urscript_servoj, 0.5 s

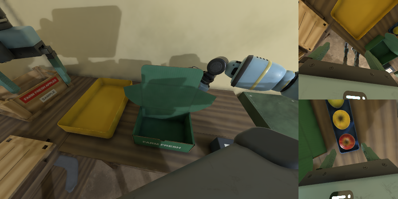R joints 111 74 -88 101 98 -69 -32, 510 -388 102, 19 29 -94, 85 -53 1, 79. L joints 132 32 -72 90 -76 115 -117, 501 172 342, 0 0 -100, 0 -100 0, 110. Torso joints 399. Base. Head -20 46. Camera 192 -28 504, 65 -24 -72, -34 -94 0
servoj([1.9349, 1.2876, -1.5302, 1.7710, 1.7039, -1.2071, -0.5644]) # right
rq_move(72) # right
servoj([2.3051, 0.5616, -1.2630, 1.5763, -1.3297, 2.0036, -2.0394]) # left
rq_move(0) # left
set_torso([0.399])
set_base([0.000, 0.000, 0.0000])
set_head([-0.3522, 0.7994])

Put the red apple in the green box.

servoj([1.8328, 1.2183, -1.5562, 1.7217, 1.6484, -1.0936, -0.5585]) # right
rq_move(95) # right
set_base([0.000, 0.000, -0.0001])
